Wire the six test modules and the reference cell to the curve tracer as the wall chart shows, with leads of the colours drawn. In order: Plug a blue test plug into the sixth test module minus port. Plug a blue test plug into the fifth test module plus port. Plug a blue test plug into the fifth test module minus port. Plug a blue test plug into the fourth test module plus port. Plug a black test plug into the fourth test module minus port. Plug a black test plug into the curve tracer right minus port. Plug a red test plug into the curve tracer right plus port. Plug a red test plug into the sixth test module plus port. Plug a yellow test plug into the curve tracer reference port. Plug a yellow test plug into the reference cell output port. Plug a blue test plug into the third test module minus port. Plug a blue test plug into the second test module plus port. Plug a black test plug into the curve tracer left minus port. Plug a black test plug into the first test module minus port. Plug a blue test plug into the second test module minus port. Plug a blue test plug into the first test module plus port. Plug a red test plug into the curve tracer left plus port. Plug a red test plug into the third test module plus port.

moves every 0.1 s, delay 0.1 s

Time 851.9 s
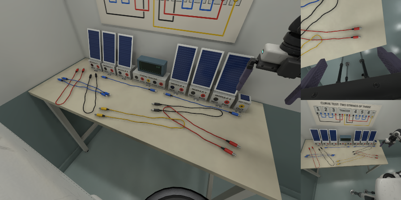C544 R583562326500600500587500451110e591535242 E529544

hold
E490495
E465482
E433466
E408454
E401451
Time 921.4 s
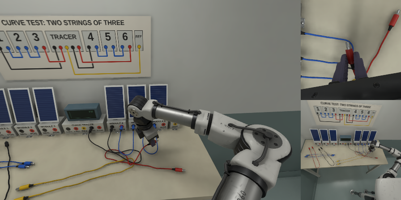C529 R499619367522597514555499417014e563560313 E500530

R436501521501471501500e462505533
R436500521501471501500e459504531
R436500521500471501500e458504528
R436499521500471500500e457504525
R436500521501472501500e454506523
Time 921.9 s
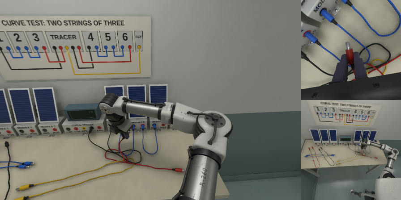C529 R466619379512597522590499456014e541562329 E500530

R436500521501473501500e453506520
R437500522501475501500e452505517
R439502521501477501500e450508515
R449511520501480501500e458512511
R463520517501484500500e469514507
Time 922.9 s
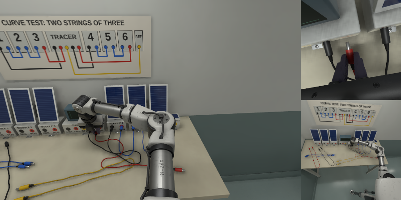C529 R429629393498597526600500506014e511571339 E500530

hold
hold
hold
R501500500
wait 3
R500501501
R500502503
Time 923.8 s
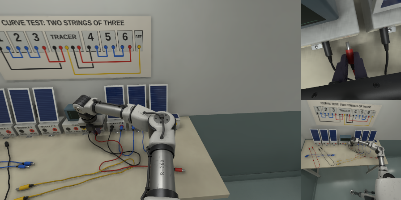C529 R429629393498597526600500506014e511571339 E500530

R500503505
R500502505
R499500505
R499499505
R499500506
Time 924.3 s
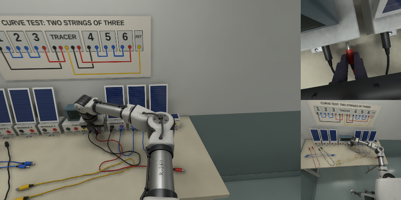C529 R429629395498597526600500506014e510572339 E500530

R500500506
R500500506
R500500508
R500500509
R500500508
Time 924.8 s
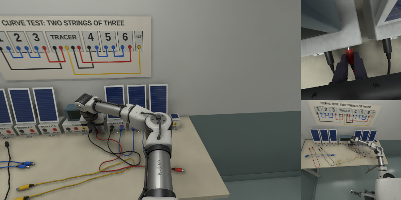C529 R429629398498597525600500506014e508572339 E500530

R500500509
R500500511
R500500510
hold
R500500506
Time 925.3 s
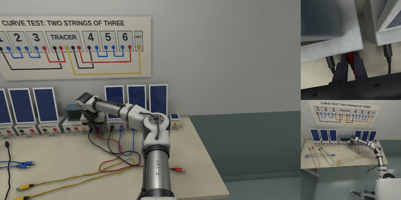C529 R429629400499597524600500506014e507573340 E500530

R500500504
R501500501
R501500499e505496499
hold
hold
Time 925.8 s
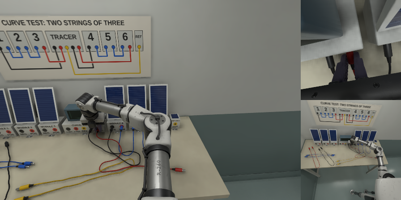C529 R429629399498597526600500506014e508572339 E500530

R501500499500500500515
hold
hold
hold
hold
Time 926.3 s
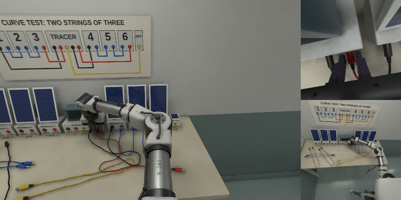C529 R429629399498597526600501507029e509572339 E500530

R501492498500501499500
R504479495500502499500
R517473487500507500500
R537477478500515500500e536482493
R553487472500521500500e549484489
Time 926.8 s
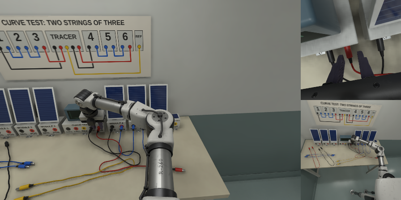C529 R434621395500596526600500499029e516566338 E500530

R561495469499524500500e554488485
R563500468499526500500e553492482
R563501468499528500500e551494479
R563501468499530500500e550495476
R564501468499530499500e546495474
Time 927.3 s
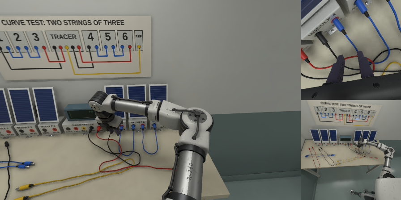C529 R465619379511596524590501455029e543562328 E500530

R564500468499531499500e546495470
R563500468499531500500e544496467
R563500468499531500500e543496463
R563501468499531499500e542498460
R563501468499530499500e540498456
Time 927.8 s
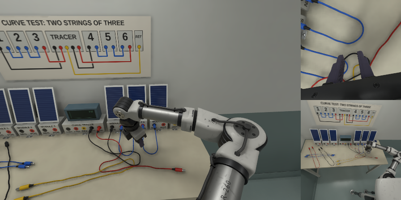C529 R497619362522597515553501415029e566560310 E500530

R563501468499529500500e537497452
R561503469499528500500
R556507472499527500500
R544512478499525500500
R531516484500523499500
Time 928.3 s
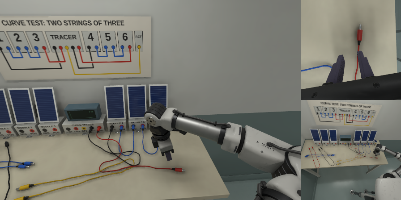C529 R528621346525597502506500400029e582561286 E500530

R517513491500516499500e505502489
R507507496
R502501500500502500500
hold
hold
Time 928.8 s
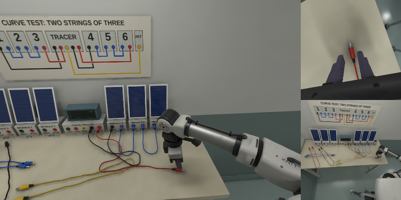C529 R534625343526597497487500401029e584562283 E500530

hold
R499509500
R499519499
R499525499499499500500
R499524500
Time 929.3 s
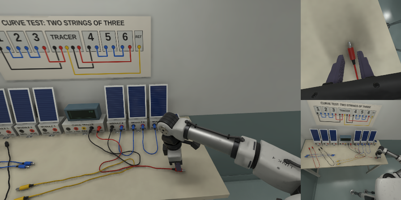C529 R534632343526597497487500401029e584566284 E500530

R499518500
R500512500
hold
R500502500
hold
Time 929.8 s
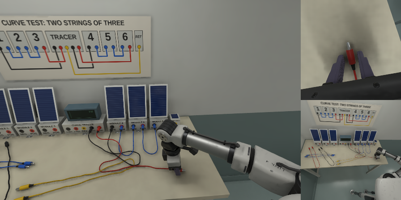C529 R534637343526597496488500401029e584569285 E500530

R500500500500500500471
hold
hold
hold
hold
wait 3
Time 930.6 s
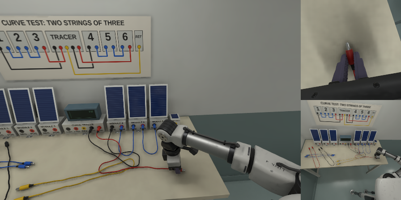C529 R534637343526597496488500401014e584569285 E500530

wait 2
R499488502500498500500e499492500
R499476505500494500500e498484499
R498467510501485500500
R497466515500475500500
R496470525500468500500
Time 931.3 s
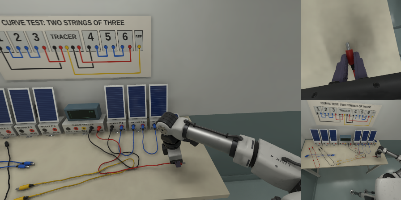C529 R533625347526597502508500400014e583562284 E500530

R494478535500465500500e494492510
R492488542500464500500
R492495545501462500500
R492500545501461500500e494510516
R492500545501460500500e493509516
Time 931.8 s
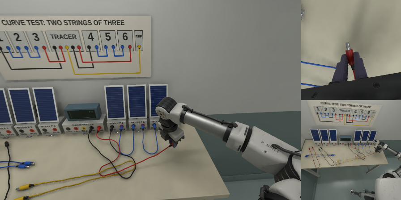C529 R529619368519597517568500426014e580563292 E500530

R492500546501460500500e491509518
R492500546501462500500e491511518
R492502544501464500500e489512520
R492505542501466500500e488512520
R494512535501471500500e489514518
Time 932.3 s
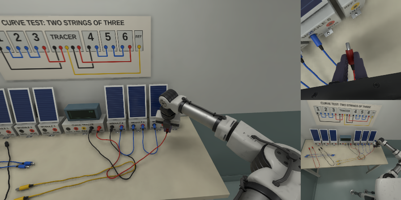C529 R525620391504597525599500485014e574568302 E500530

R495518527501477500500e492516513
R498521517500487500500e495514508
R499520509500495500500
R500512504
hold
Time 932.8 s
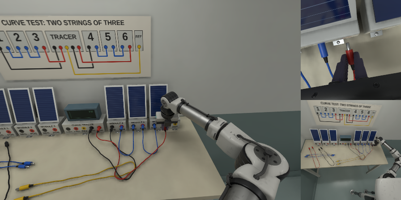C529 R524629399499597526600500507014e571575307 E500530

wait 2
R500500500
R500502502
R499502504
R499502505
R500500505
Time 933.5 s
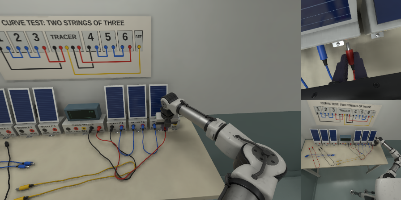C529 R524629400499597526600500506014e570575308 E500530

R500500505
R500500506
R499500506
R499500507
R499500508
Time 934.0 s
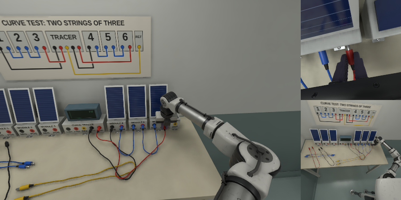C529 R524629403499597525600500506014e569575310 E500530

R500500508
R499500508
R499500510
R499501511
hold
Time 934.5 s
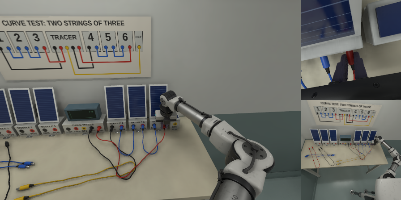C529 R524629405499597524600500506014e567576312 E500530

hold
R500501505
R500501503
R500501500
R500500499
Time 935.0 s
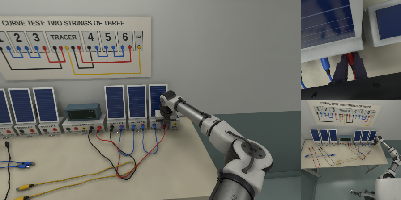C529 R524629405499597525600500506014e567576312 E500530

hold
R500500499
hold
hold
R500500499500500500515
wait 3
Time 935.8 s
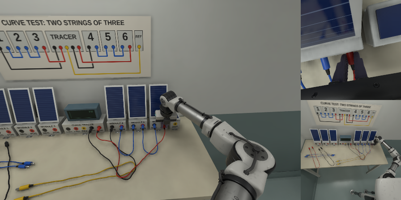C529 R524629405499597526600500506014e568576311 E500530

hold
hold
R499496499
R498484496e501489498
R491475490500497500500e502483496
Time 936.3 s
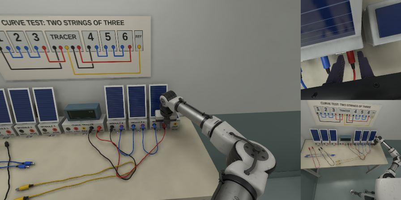C529 R523627404499597526600500506029e568574310 E500530

R475475479500492500500e502485496
R459483470500487500500e501492498
R449491466500484500500e499497501
R445498465499483500500e496497504
R444501464499482500500e493498507
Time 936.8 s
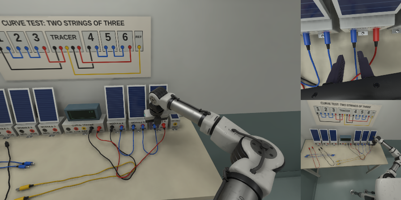C529 R506619392494596526597499525029e569570309 E500530

R444500464499481500500e490499510
R444500465500481501500e487501513
R444500465500480501500e485502515
R444500465500480500500e481502518
R444500464499479500500e477501520
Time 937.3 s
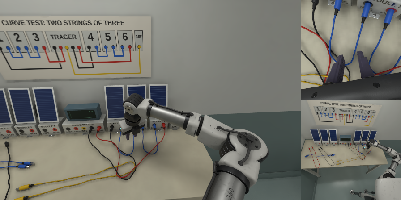C529 R473619372485596522580499559029e561570317 E500530

R444501464499479500500e474501521
R444500465500479501500e471500521
R444500465500479501500e466500522
R445500465500478500500e463499522
R445500465500478500500e458500522
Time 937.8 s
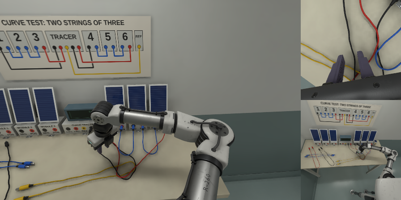C529 R444619354478597514552500585029e545569328 E500530

R444500465499479500500e454500521
R444500465499479500500e451502519
R444499465500479501500e449502516
R445499464500480501500e448501513
R445499464500481501500e445498509
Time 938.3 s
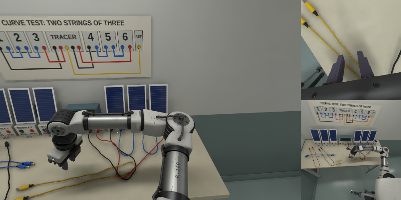C529 R414619336475597504517500599029e519570338 E500530

R444500465500481500500
R446500466500482500500
R450499469500483501500
R457500473500484501500e456501497
R467500479500485501500
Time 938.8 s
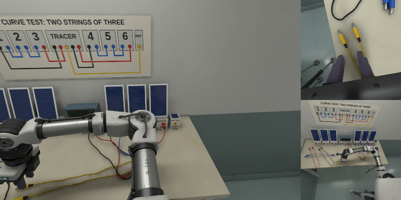C529 R388619319475597496485500599029e490570339 E500530

R478500486500487501500
R490500493
hold
R500499500500500500500
R500500501
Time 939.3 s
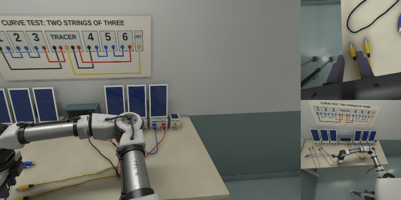C529 R382619315475597493473500596029e484571338 E500530

hold
R501505501
R501517501500498500500
R501529502500497500500
R501537502500497500500e502516501
